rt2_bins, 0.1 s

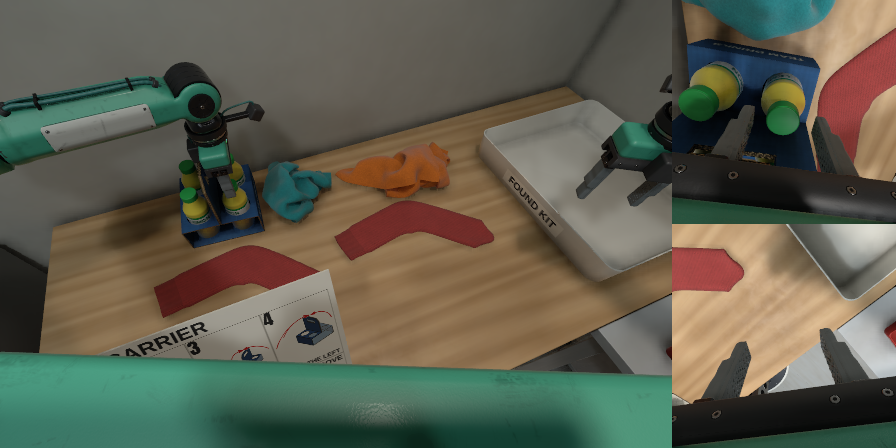R 478 -434 265, 0 0 -100, -16 -99 0, 70. L 579 245 157, 0 0 -100, -95 -31 0, 58. Base. Camera 127 2 681, 56 2 -83, 3 -100 0

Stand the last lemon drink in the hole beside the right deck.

0 128 128 128 128 128 128 94 126 127 144 128 128 128 121 128 128 128
